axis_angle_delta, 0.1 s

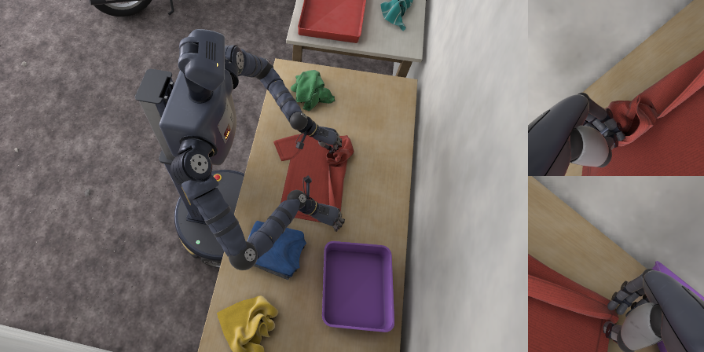R 560 -144 804, 26 -1 -97, 97 -2 26, 17, tips 15 32 124, 21 63 126, 4 65 125, -13 64 122, -29 67 110. L 507 171 807, 27 0 -96, -96 1 -27, 0, tips 13 -57 114, 21 -47 120, 3 -57 123, -13 -65 122, -29 -68 110. Base. Camera 453 -776 2382, -12 44 -89, 98 21 -2

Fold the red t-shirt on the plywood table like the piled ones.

right position: 0.1 0.1 0.1; rotation: 0.04 1.00 0.00 5.0; gripper: 3.2; thumb: 0.0 -0.8 0.1; index: 0.0 0.6 0.0; middle: 0.0 0.4 0.0; ring: 0.1 0.5 0.0; little: 0.2 0.4 -0.1
left position: 0.0 -0.1 0.0; rotation: -0.04 1.00 0.00 4.6; gripper: 4.3; thumb: 0.3 4.8 1.0; index: 0.1 -2.6 0.4; middle: 0.0 -1.1 0.2; ring: 0.0 -0.4 0.0; little: 0.1 -0.3 -0.1
base: 0.0 0.0 0.0
